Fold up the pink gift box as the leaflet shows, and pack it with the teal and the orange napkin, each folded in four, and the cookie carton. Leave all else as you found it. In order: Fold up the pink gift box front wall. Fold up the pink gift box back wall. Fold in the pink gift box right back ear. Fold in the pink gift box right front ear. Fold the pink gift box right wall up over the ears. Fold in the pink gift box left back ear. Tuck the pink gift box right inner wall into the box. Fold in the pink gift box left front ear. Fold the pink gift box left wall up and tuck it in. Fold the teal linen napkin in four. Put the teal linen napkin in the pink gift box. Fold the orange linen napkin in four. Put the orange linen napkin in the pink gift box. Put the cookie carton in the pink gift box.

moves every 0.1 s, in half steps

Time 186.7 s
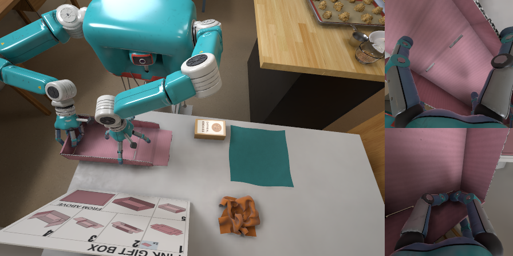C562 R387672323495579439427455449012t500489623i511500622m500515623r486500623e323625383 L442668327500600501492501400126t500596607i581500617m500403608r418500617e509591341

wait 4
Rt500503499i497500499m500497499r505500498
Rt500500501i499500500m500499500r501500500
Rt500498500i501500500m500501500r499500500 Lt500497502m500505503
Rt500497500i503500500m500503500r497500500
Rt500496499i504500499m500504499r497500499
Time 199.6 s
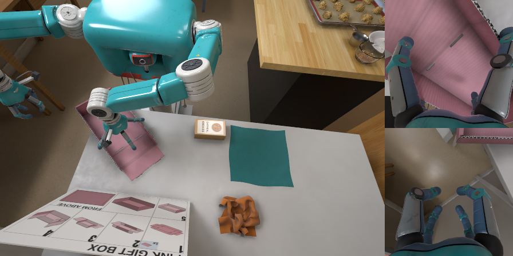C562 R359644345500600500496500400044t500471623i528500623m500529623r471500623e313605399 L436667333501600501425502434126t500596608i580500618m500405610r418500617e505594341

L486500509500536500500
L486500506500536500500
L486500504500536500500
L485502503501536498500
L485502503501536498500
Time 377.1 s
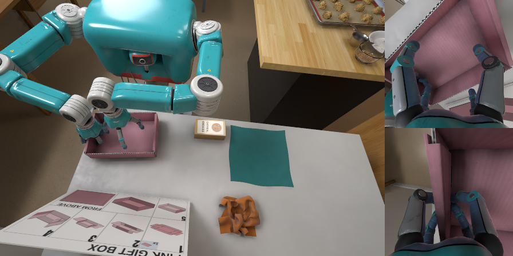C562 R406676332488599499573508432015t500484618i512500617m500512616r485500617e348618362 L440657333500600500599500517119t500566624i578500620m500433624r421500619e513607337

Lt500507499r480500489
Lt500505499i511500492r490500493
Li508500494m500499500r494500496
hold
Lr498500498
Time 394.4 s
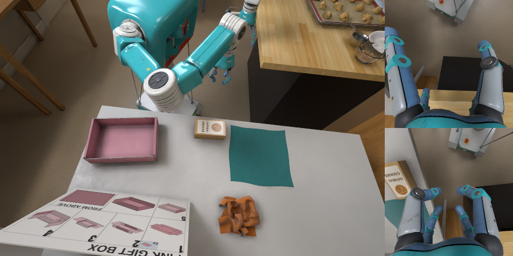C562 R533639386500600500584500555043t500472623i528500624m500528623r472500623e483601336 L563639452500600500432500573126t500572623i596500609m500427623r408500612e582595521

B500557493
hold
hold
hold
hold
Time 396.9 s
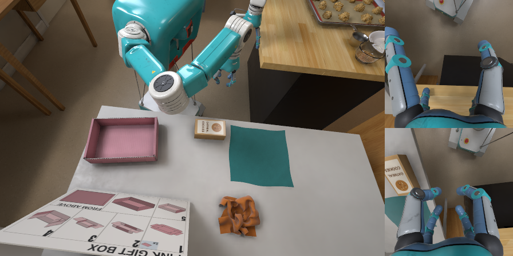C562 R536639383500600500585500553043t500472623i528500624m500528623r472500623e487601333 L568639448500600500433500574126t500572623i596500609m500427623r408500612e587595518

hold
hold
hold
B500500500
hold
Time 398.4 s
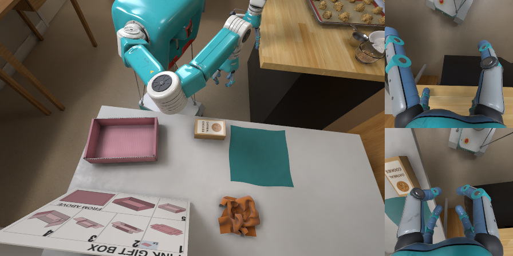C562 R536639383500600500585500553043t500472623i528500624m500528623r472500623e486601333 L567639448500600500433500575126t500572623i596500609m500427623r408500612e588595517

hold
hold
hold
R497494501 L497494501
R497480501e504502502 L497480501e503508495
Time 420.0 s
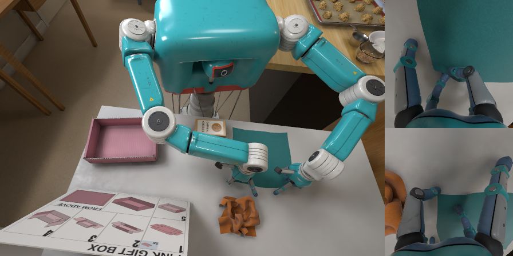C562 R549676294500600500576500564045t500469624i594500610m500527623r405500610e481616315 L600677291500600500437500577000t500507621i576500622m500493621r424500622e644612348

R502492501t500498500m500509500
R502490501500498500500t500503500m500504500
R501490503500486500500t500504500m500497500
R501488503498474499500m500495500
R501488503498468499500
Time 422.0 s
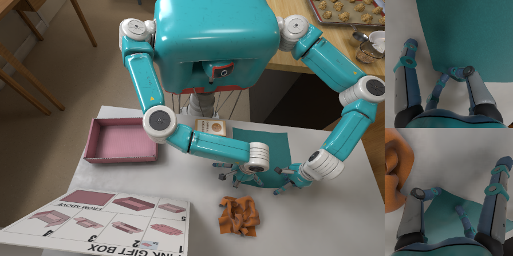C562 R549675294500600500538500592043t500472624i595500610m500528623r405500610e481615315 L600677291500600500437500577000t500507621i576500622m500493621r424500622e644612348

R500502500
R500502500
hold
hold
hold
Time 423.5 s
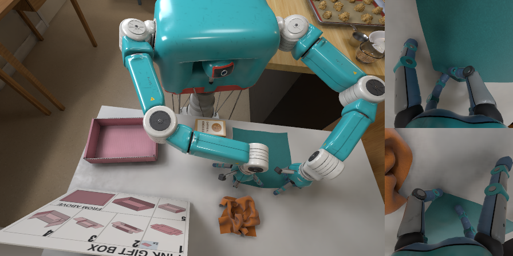C562 R550676294500600500538500592036t500475623i594500610m500525623r405500610e481616316 L600677291500600500437500577000t500507621i576500622m500493621r424500622e644612348

Rt500504500m500496500
R498502499t500504501
Rm500497501
Rt500504500m500497501
R501504503t500505500m500496501
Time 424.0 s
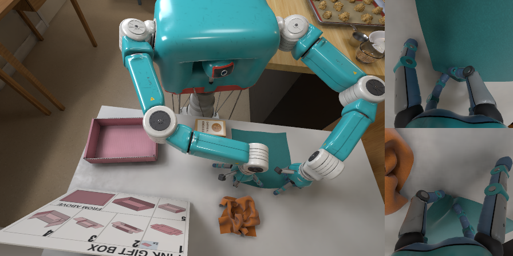C562 R549676294500600500538500592026t500481623i594500610m500520623r405500610e481616316 L600677291500600500437500577000t500507621i576500622m500493621r424500622e644612348

Rt500505500m500496500
Rt500505500m500496500
Rt500505500m500496500
Rt500505500m500496501
Rt500504500
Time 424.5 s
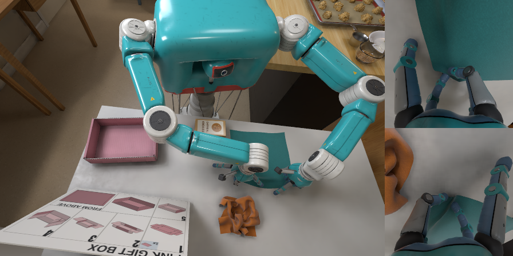C562 R549676294500600500539500592013t500489623i594500610m500515622r405500610e481616316 L600677291500600500437500577000t500507621i576500622m500493621r424500622e644612348

Rt500504500m500496500
Rt500504500m500496500
Rt500504500
Rt500504501m500496501
Rt500504500
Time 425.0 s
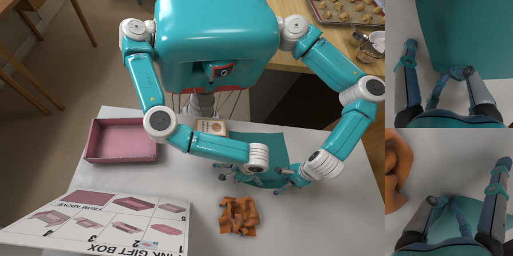C562 R550676294500600500538500592001t500495623i594500610m500510623r405500610e481616316 L600677291500600500437500577000t500507621i576500622m500493621r424500622e644612348

Rt500505500m500496500
Rt500506500m500501500
Rt500503498i502500498m500496498r499500499
R499504502t500509494i500500499m500486493r501500500
R500502504t500513491i498500502m500478488r503500503
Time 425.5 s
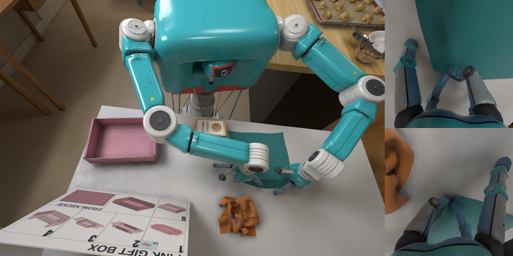C562 R550676294500600500538500592000t500496624i594500611m500510623r406500610e481615316 L600677291500600500437500577000t500507621i576500622m500493621r424500622e644612348

Rt500515490i495500504m500477486r505500504
Rt500516490i495500504r505500504
Ri495500504r505500504
Ri496500503r505500504
hold
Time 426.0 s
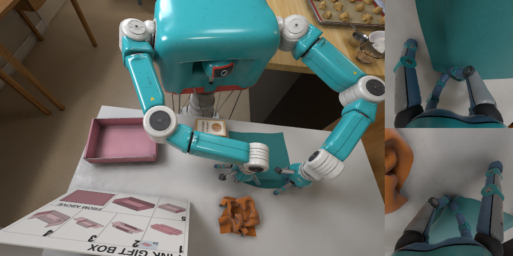C562 R550676294500600500538500592000t500496624i586500617m500509623r413500616e481615316 L600677291500600500437500577000t500507621i576500622m500493621r424500622e644612348

Ri498500501
hold
hold
Ri497500502
Ri496500502
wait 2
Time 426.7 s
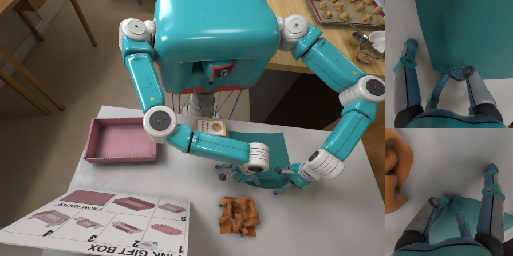C562 R550676294500600500538500592000t500496624i581500620m500509623r415500617e481615316 L600677291500600500437500577000t500507621i576500622m500493621r424500622e644612348

R499490506500492500500i497500501 L502490505
R499478511500486500500i496500502 L501476512
R500470513500484500500i496500502 L499466515
R501470514500486500500 L499466518
R500474516500484500500i498500501 L501470519
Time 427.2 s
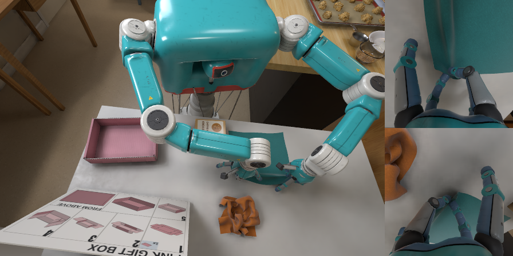C562 R549671296500600500530500596000t500496624i577500621m500509623r415500617e480613315 L600672293500600500437500577000t500507621i576500622m500493621r424500622e646609349

R499476518500484500500 L502472522
R500476521500484500500 L500474525
R501476523500486500500 L499476527
R502478526500484500500 L500476530
R501480528500484500500 L502478530
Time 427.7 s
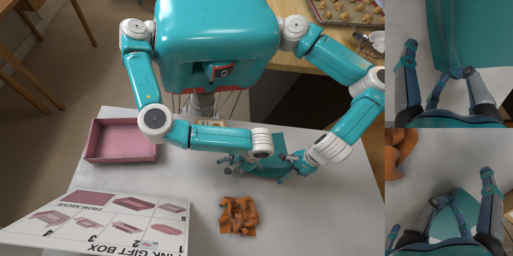C562 R550665302500600500514500599000t500496624i576500622m500509623r415500617e479611314 L600665300500600500437500577000t500507621i576500622m500493621r424500622e650605353

R501482528500486500500 L503480533
R501484528500486500500 L502482535
R500486530500484500500 L501486537
R499488531502484501500 L501488537
R501490532502484501500 L501488537
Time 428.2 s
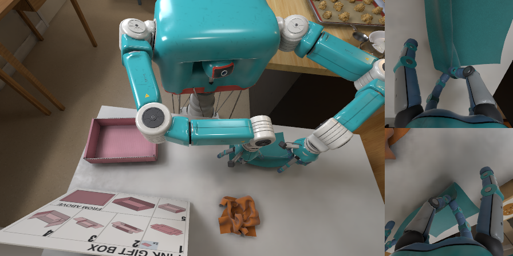C562 R550662309500600500500500600000t500496624i576500622m500509623r415500617e478609314 L601661309500600500437500577000t500507621i576500622m500494621r424500622e654603358

R501492532500484500500 L501490537
R501496532500484500500 L502494538
R500498530500486500500 L502496535
R501498519500492500500 L501498523
R501496507
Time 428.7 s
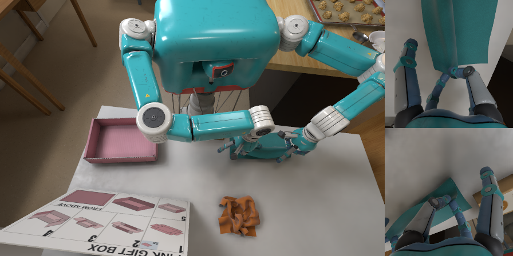C562 R550661317500600500487500599000t500496624i576500622m500509623r415500617e479609314 L601660317500600500437500577000t500507621i576500622m500494621r424500622e658601362

hold
hold
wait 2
R500500513500492500500 L500498516
R500502525500486500500 L501500532
R501504532500484500500 L502502538
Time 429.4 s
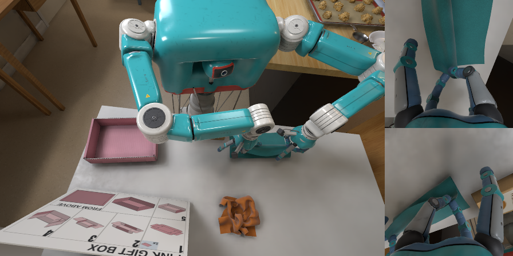C562 R550661319500600500482500598000t500496624i576500622m500509623r415500617e479610314 L601661320500600500437500577000t500507621i576500622m500494621r424500622e659601364

R502506530500484500500 L502506535
R501508528500486500500 L501510532
R499508527500486500500 L501510532
R500510525 L502512530
R501512523 L501514528
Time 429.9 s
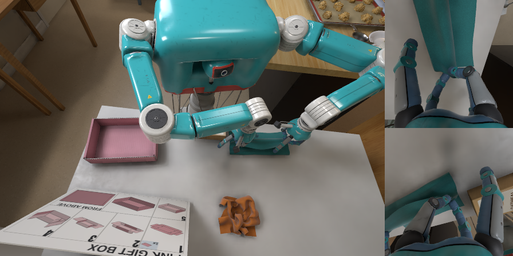C562 R550665326500600500470500595000t500496624i576500622m500509623r415500617e480612314 L602664329500600500437500577000t500507621i576500622m500494621r424500622e662601369

R501514523 L500516525
R500516521 L501518523
R499516518 L502520522
R499518515e504504502 L501520519
R501518512 L500520516
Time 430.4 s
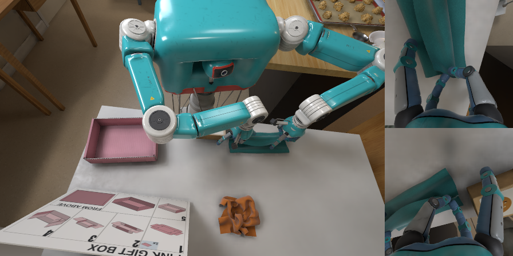C562 R551669331500600500470500595000t500496624i576500622m500509623r415500617e481614315 L602669334500600500437500577000t500507621i576500622m500494621r424500622e663604372

R501516510 L500518513
R499510506 L501512507
hold
L499496502
hold
hold
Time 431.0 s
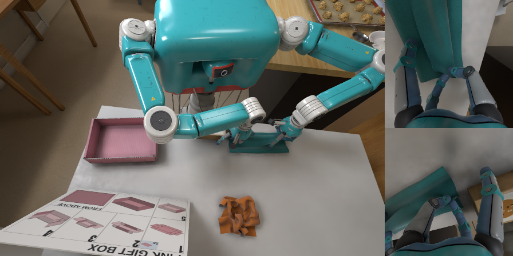C562 R551673332500600500470500595000t500496624i576500622m500509623r415500617e481616316 L602673336500600500437500577000t500507621i576500622m500494621r424500622e664605372

Rt500515490m500479487 L500496500m500507496
Rt500507494i505500497m500487492r498500498 Lt500501500i505500497m500501499r495500498
Rt500490499i512500493m500505498r493500494 Lt500512502i512500493m500489502r486500492
Rt500480500i519500487m500517500 Lt500519502i516500490m500481502r485500491
Rt500481500i514500491m500521501r491500493 Lt500517502m500481503r486500490
Rt500485500i511500492m500516502r493500495 Li509500493r490500492
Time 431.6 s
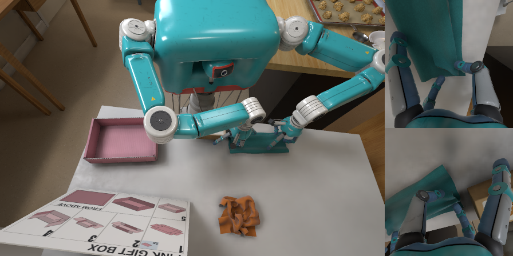C562 R551673332500600500470500595032t500478623i593500611m500522623r407500611e481616316 L602673336500600500437500577034t500524623i591500613m500477623r409500612e664605372

Ri505500496 Lt500504500i506500495
Rt500497500m500502500 Li505500496m500497500
Li503500498
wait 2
R501494503 L499494502
R501490503 L500490500
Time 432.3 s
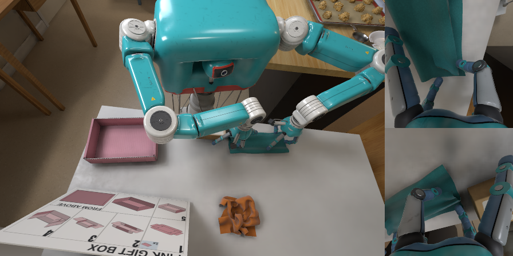C562 R551672332500600500470500596040t500473623i596500609m500526623r404500609e481615316 L602673336500600500437500577040t500527623i596500608m500473623r404500609e664605372

R499484502 L500484500
R500478500 L499478502
R500470500 L499470502
R499466502 L501466503
R499464502 L499464502
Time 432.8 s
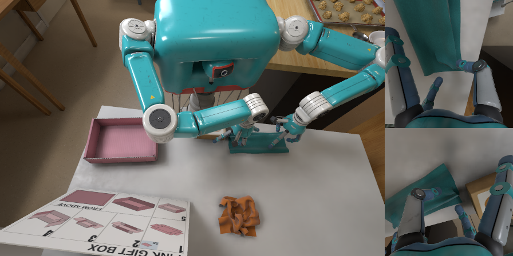C562 R551668332500600500470500595040t500473623i596500609m500526623r404500609e481612315 L602668336500600500437500577040t500527623i596500609m500473623r404500609e664602373

R499466502 L499466502
R499468502 L499468502
R499474502 L499472502
R500482500
hold
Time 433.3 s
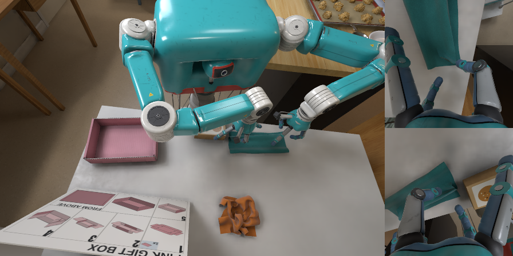C562 R550660332500600500470500595040t500473623i596500609m500526623r404500609e481609314 L602661336500600500437500577040t500527623i596500609m500473623r404500609e664599373

L502496501
R501498503
R501498503500502500500t500501500 L499496502500498500500m500501500
R502498505500514500500t500505498i499500501m500494498 L498498504500490500500t500496499m500506498r501500501e497494496
R502498505500528500500t500502500i501500500m500498500 L499500506500480500500t500498500m500502500r499500500
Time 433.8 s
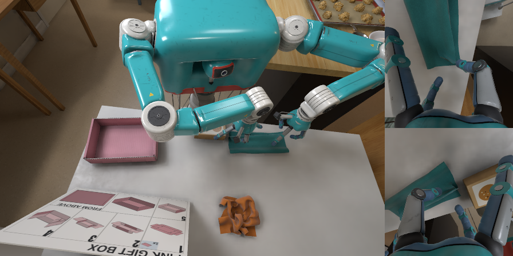C562 R551660333500600500474500597038t500474623i596500609m500526623r404500609e482609315 L602661336500600500434500575039t500526623i596500609m500474623r404500609e664598373

R503498506500536500500t500504498i499500501m500494498 L499500506500476500500t500495499m500506498r501500501
R505498507498538499500t500498501i501500500m500502501 L499498506500476500500t500501500m500499500r499500500
R502502508500538500500t500499501m500502501 L498500508500476500500t500501501m500499501
R502502508500536500500 L499500506500476500500t500502501
R503500506500536500500i501500499 L499502506500476500500
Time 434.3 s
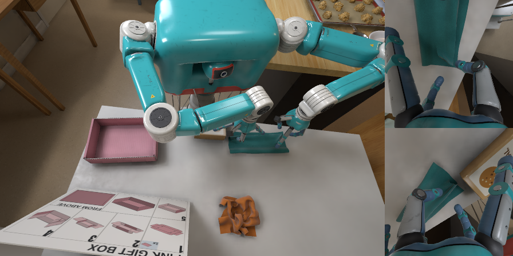C562 R552661334500600500509500600036t500475623i596500609m500525623r404500609e483611315 L602662338500600501419500559036t500525623i596500609m500476623r404500608e664599374

R505498507500538500500 L501502507498476499500
R503498506500538500500 L498500508498476499500
R503500506500536500500 L498500508500476500500
R503500506500536500500 L499500506500476500500
R503500506500538500500 L499500506499476502500
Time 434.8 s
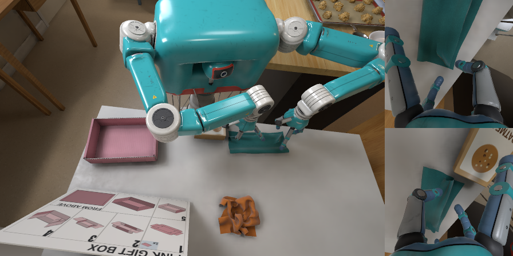C562 R553662335500600500542500591037t500475623i596500608m500525623r404500609e484613316 L601663339500600500408500539036t500525623i596500609m500475623r403500608e664599374

R502500508500536500500 L501500507499476502500
R502500508500536500500 L501500507500476500500
R504500509500536500500 L499500506500476500500
R503500506500536500500 L498500508500476500500
R503498506500538500500 L498500508500478500500
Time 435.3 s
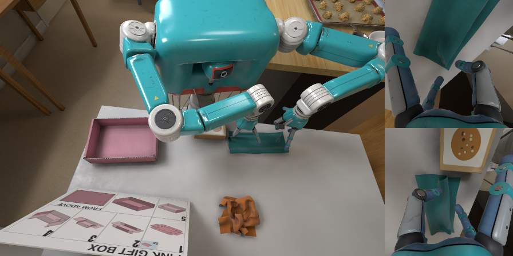C562 R554663337500600500571500571037t500475623i596500608m500525623r404500609e485615317 L601664341500600500401499517036t500525623i596500609m500475623r403500608e665600375

R503498506500538500500 L499500506498478499500
R505500507500536500500e504498505 L499500506498476499500
R505500507500536500500e506498506 L499500506500476500500
R502500508500536500500 L498500508500476500500
R501502507500536500500 L499502506500478500500
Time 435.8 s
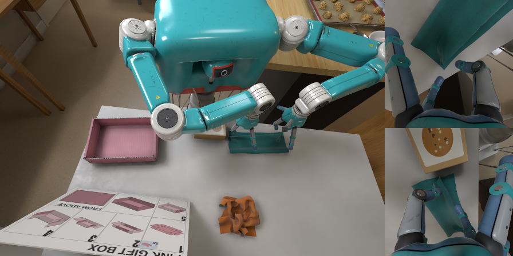C562 R555664339500600500591500542037t500475623i596500608m500525623r404500609e487615318 L601665343500600500400500495036t500525623i596500609m500475623r403500608e665600375

R503498506500538500500 L500506504500486500500
R505498507500538500500 L498512504
R505500507500536500500 L499514502
R503500506500536500500 L500514500
R503500506500536500500 L499514502
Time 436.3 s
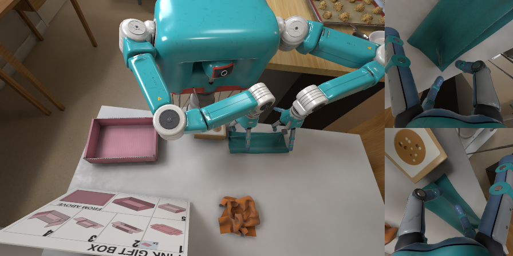C562 R556664340500600500600500509037t500475623i596500608m500525623r404500609e488618319 L601669343500600500401500489036t500525623i596500609m500475623r403500608e665603375

R503500506500534500500 L499514502
R500506504500522500500 L497514501
R499512502 L497514501
R499514502 L499508502
R499514502
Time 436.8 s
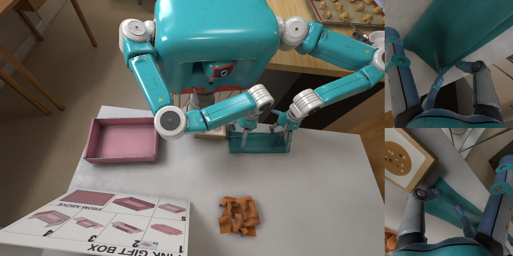C562 R556667341500600500600500492037t500475623i596500608m500525623r404500609e488620319 L600673343500600500401500489036t500525623i596500609m500475623r403500608e664605374

R497514501
R497514501
R499514502
R499514502
hold
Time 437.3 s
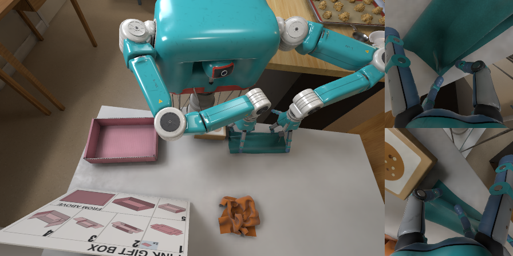C562 R556672341500600501600500492037t500475623i596500608m500525623r404500609e487623320 L600673343500600500401500489036t500525623i596500609m500475623r403500608e665605375

R499500502
hold
hold
R501502507 L500502504
R501508512 L499508506
R501508510 L500508504
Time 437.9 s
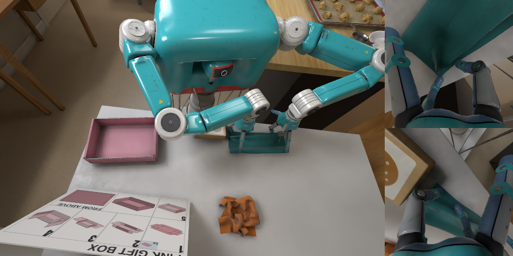C562 R556674342500600501600500492037t500475623i596500608m500525623r404500609e488624320 L600674344500600500401500489036t500525623i596500609m500475623r403500608e665606375

R501504503 L499504502
R500504500 L499504502
R500504500 L499504502
hold
hold
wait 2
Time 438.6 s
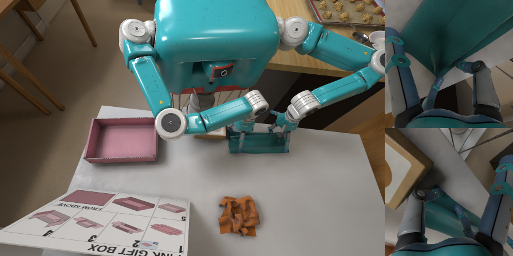C562 R556676342500600501600500492036t500475623i596500608m500525623r404500609e488624321 L600676344500600500401500489036t500525623i596500609m500475623r403500608e664607375

R499500502 L500498500
R499502502
R499502502
R499504502 L501500503
hold
R499502502
hold
Rm500499500
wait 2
R502502501t500505500m500495500 L499500502t500495500m500506500
R504502502 L497500501
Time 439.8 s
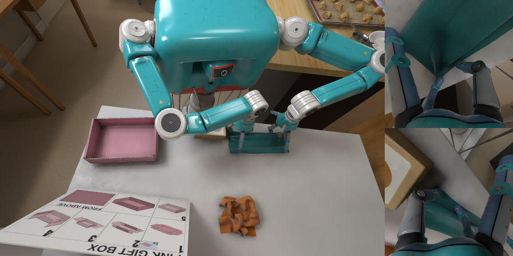C562 R556676342500600500600500492035t500476623i596500608m500524623r404500609e488625321 L600676344500600500401500489035t500524623i596500609m500476623r403500608e664607375

R506502501t500505500 L496500500t500495500
R504502500t500505500m500495500 L496500500t500494500m500506500
R504502500t500504500m500495500 L496500500t500494500m500506500
R506502501t500504500 L496500500t500494500
R506502501499500502500t500504500m500495500 L496500500t500494500m500506500
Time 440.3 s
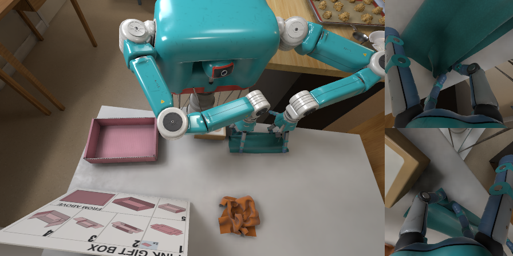C562 R558676342500600501600500492020t500484623i596500608m500518623r404500609e489624321 L598676343499600500401499489019t500517624i596500609m500485623r403500608e664608373

R504502500t500504500m500496500 L497500501t500494500m500506500
R504502500t500504501m500496501 L497500501t500494500m500506500
R504502500t500504501m500496501 L496500500t500499499m500506499
R507502499t500504500m500496500 L496502500m500506499
R507504499t500505500m500495500 L497500501m500506499
